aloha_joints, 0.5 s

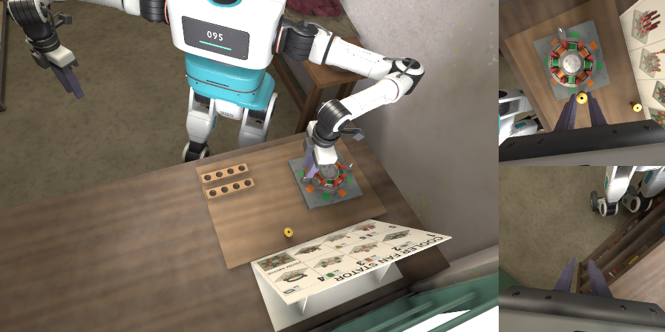R joints 108 81 -89 115 -79 106 -128, 359 -390 191, 0 0 -100, 28 96 0, 32. L joints 96 84 -90 123 -86 95 153, 343 376 115, -1 0 -100, 91 41 -1, 25. Torso joints 306. Base. Camera 864 279 900, -51 -9 -85, -29 95 8
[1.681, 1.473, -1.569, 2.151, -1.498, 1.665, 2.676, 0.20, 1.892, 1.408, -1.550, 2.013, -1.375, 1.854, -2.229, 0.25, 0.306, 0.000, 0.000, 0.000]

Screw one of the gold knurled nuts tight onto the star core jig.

[1.659, 1.476, -1.581, 2.153, -1.518, 1.638, 2.674, 0.00, 1.891, 1.408, -1.550, 2.013, -1.375, 1.853, -2.230, 0.25, 0.306, 0.000, 0.000, 0.000]
